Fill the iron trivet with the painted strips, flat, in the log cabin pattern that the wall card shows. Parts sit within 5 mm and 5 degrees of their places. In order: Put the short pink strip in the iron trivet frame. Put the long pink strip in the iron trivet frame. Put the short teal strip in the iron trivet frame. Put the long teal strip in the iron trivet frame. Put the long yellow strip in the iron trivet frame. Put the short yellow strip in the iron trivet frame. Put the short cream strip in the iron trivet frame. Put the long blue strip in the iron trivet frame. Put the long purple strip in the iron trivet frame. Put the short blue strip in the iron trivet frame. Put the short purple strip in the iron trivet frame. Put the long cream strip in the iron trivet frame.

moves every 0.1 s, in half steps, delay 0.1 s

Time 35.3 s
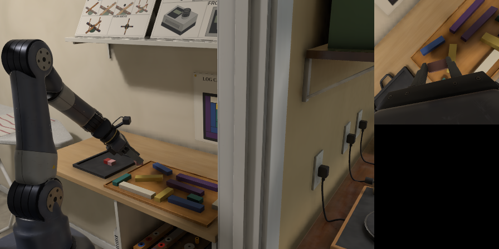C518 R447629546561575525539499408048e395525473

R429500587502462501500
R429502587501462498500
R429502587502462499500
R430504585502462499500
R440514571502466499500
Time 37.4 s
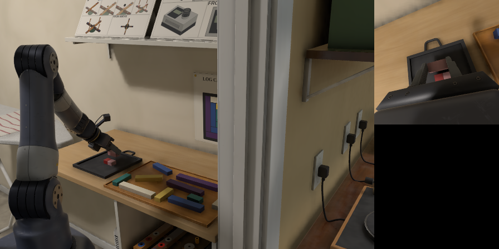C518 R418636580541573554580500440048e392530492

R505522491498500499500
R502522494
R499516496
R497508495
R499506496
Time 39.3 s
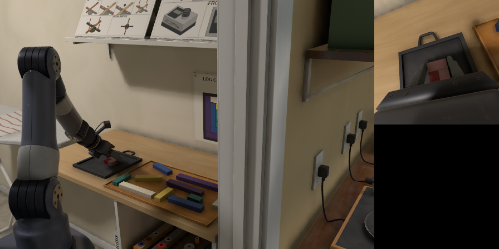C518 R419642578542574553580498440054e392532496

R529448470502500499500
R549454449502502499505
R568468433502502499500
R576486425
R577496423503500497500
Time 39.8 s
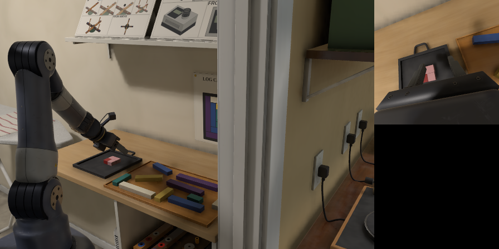C518 R428631568542572554580499440059e395527480

R577498421
R577500423501502498500
R577500423
R577498423
R576498425501502498500
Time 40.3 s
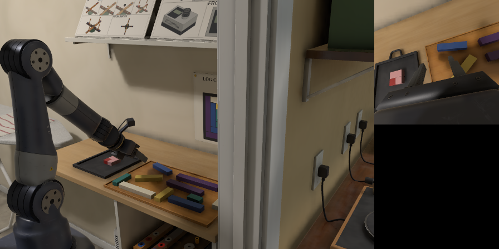C518 R449631548543571556580499439059e396525468

R577500423
R577502423498502499500
R577500423498502501500
R577500423
R577500421498502501500
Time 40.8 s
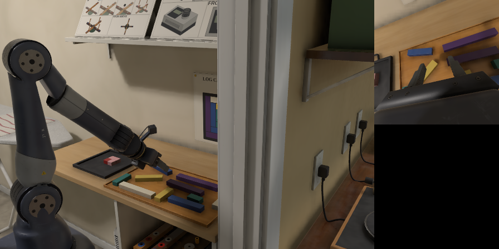C518 R470631527543571556579500439059e399525464

R577500421
R577502421496502501500
R577506423495502503500
R565514435
R554522444498502501500
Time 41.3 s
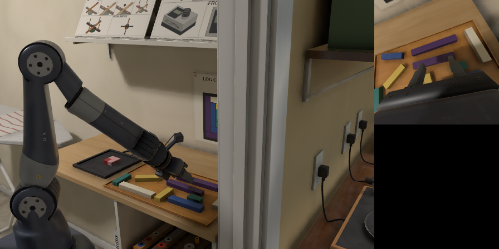C518 R490631506542573554579500438059e410526463

R534526468
R514524487
R503514497498500499500
hold
R500500500
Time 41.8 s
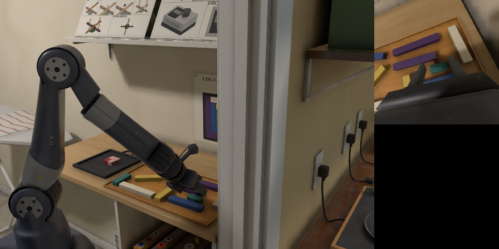C518 R498637498542574553578500438059e420529462

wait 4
R499500502
hold
hold
R498498499
hold
R500500500
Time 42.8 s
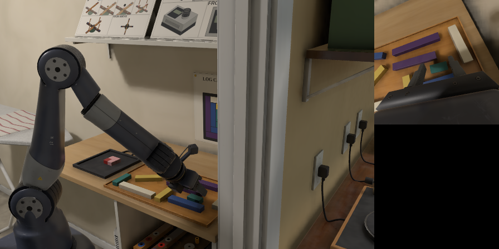C518 R498637499542574553578500438059e420529462

R500512500
R501522498501500498500
R501524498
R500520500
R498512499
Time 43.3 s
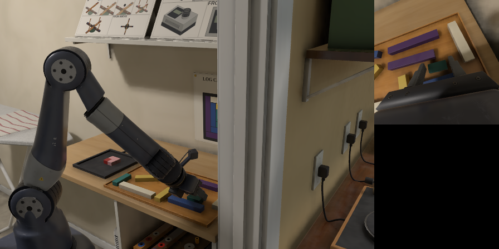C518 R498642498542574553578499438059e423530462

hold
hold
R500500500502500501479
hold
hold
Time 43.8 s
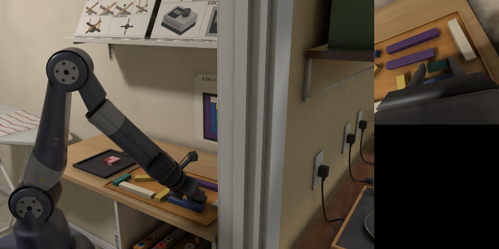C518 R498643498542573553578500438059e425531462

hold
hold
hold
hold
hold
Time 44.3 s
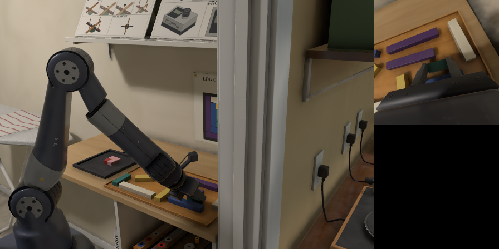C518 R498643498542573553578500438048e425531462

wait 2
R498478499
R495456503
R476444520498490499500
R456444542498478501500
R437460556498470501500
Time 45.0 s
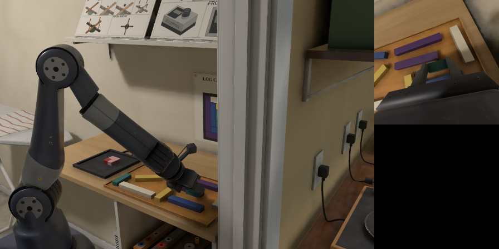C518 R496635500541574554580499440048e417528462

R429482564499464502500
R426494569499462502500
R428498568500464500500
R426498569500464500500
R426500567499462502500
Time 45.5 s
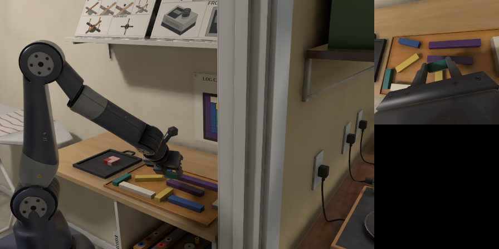C518 R478629518522575563595499469048e408526464

R426500569499462502500
R426500567500464500500
R426500567500462500500
R426500567501462502500
R426500567501464502500
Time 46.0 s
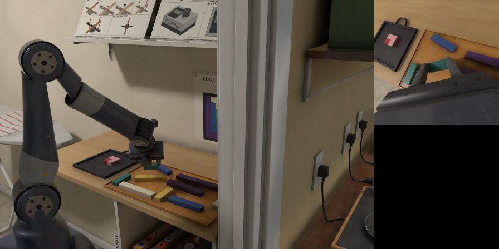C518 R457629536499576565600499503048e406526468

R426498567500464500500
R426500567500462500500
R426500567502462501500
R429498566502464501500
R427498565501464502500
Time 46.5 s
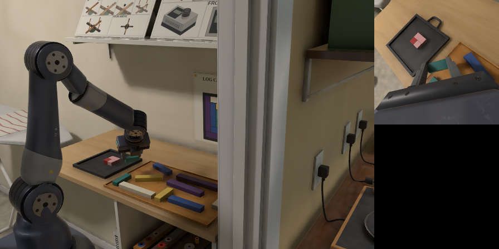C518 R437630555476576561593499538048e408527476

R426500567503464503500
R427500565503464503500
R427500563503464503500
R429504564503464503500
R439514556503468503500
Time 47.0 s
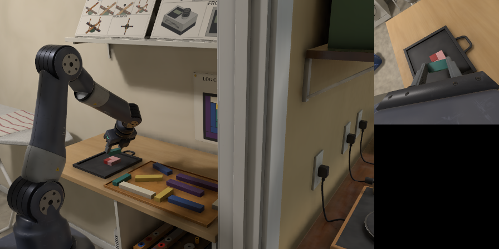C518 R417630573456575550575500567048e409531489

R451522545503474503500
R470526527502486501500
R489524510502496501500
R498512501502498501500
hold
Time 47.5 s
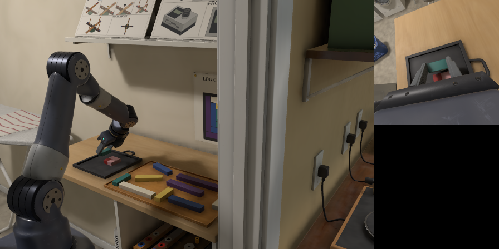C518 R405635583446573541560500580048e411537501

R501500498
hold
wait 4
R501498496
hold
hold
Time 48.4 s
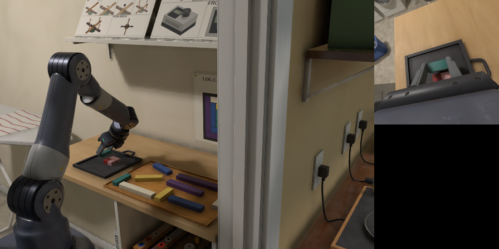C518 R406636583446573541560500580048e411537501

R501498498
hold
R501500498
R502506501
R502512501
R500518500499502502500
R501522498
R503516497500500500500
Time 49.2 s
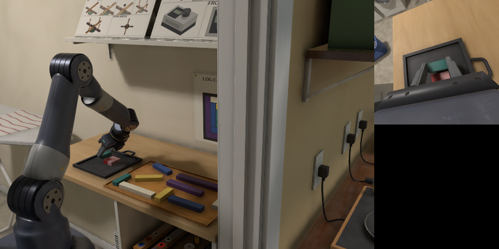C518 R406639583445573541560500580048e412538503

R505506497
R503504497
R501506498
R501504498
hold
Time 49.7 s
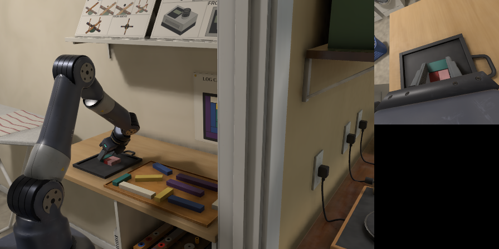C518 R406642583445573541560500580048e413539505

hold
hold
hold
R499498498500500500510
R499498498500500500506
hold
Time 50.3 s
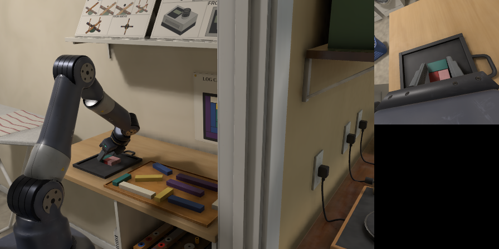C518 R406642583445573541560500580057e413539505

hold
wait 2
R501478496
R505456491
R518446465499500498500
R532452436497498495530
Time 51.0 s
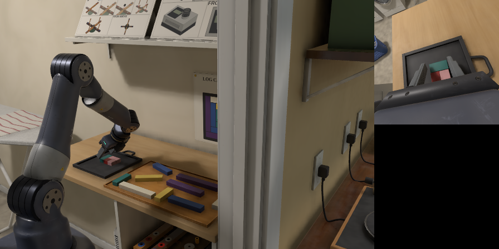C518 R407637582445573541560500580054e412537502

R543468418497496495500
R547488409497496497500
R549498403497496497500
R549500401
R549502401498496499500
